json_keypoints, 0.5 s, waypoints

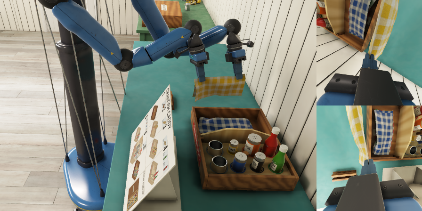R 497 194 208, 33 -2 -94, 72 -64 26, 2. L 618 332 205, 39 -13 -91, -69 62 -38, 2. Base. Camera 963 -808 799, -47 68 -57, 81 59 4
{"right": {"points": [457.8, 195.9, 321.4, 489.2, 201.2, 205.1, 505.3, 186.9, 211.0]}, "left": {"points": [571.5, 346.9, 315.1, 610.3, 338.7, 201.3, 625.6, 324.9, 209.7]}, "base": [0.0, 0.0, 0.000]}

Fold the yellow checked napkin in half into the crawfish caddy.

{"right": {"points": [459.9, 191.9, 321.2, 489.9, 198.6, 204.5, 508.2, 182.2, 211.1]}, "left": {"points": [573.7, 342.9, 315.2, 611.4, 336.2, 200.8, 628.6, 320.6, 210.1]}, "base": [0.6, -1.2, -0.001]}
